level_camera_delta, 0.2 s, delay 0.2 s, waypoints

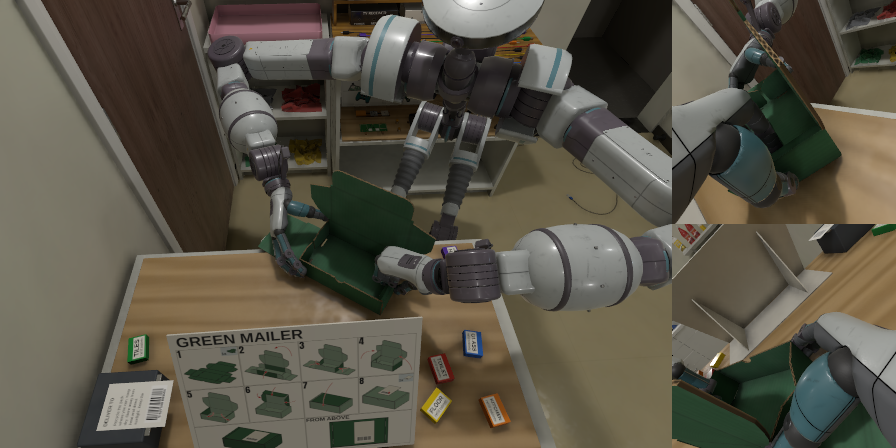R -37 759 521, 83 36 -42, -50 16 -85, 119, tips 19 -17 149, 30 137 149, 6 139 149. L 130 766 416, -8 100 6, 83 10 -55, 5, tips 23 -41 153, 24 -77 155, 9 -55 81. Base. Camera 818, 1 79 61, 100 -1 0

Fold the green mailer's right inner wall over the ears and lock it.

R502501499500500500499t502501500i500498501m500497501 L500506500500500500495t500497499i500503499m500500500 B500500500
